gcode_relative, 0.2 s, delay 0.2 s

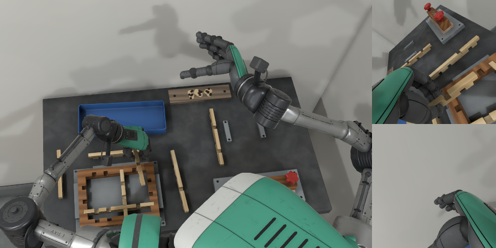R 437 125 608, 22 94 -25, 97 -25 -7, 96, tips 15 -12 123, 21 106 124, 4 106 125, -13 107 122, -28 104 102. L 431 260 89, 1 0 -100, -21 98 0, 8, tips 16 -34 125, 24 -58 125, 6 -56 126, -10 -40 60, -21 -39 54. Base. Camera -225 154 1459, 50 -2 -87, 7 -100 6

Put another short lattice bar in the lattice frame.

T2 G91 G1 X-36.7 Y36.7 Z-4.4 A0.0 B0.2 C0.1 S0.0
